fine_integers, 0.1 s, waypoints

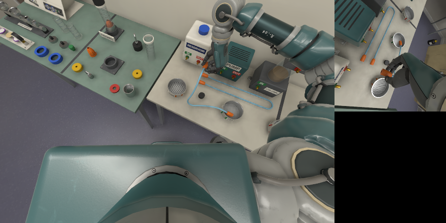R 467 -186 179, 15 41 -90, -59 -69 -41, 13, tips 15 32 124, 23 60 126, 6 60 125, -10 43 56, -22 42 51. Base. Camera 106 -6 639, 31 0 -95, -2 -100 0
46675,-18600,17949,-25369,8954,-117,1302,1499,3190,12447,2321,5992,12627,602,5993,12483,-1006,4339,5562,-2166,4168,5056,0,0,0

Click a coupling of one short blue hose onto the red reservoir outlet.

53316,-16374,10426,-29590,9995,-1716,35,1851,5587,11550,2071,4453,12034,538,5153,12100,-1020,4368,5541,-2125,4167,5055,-10,-37,-2
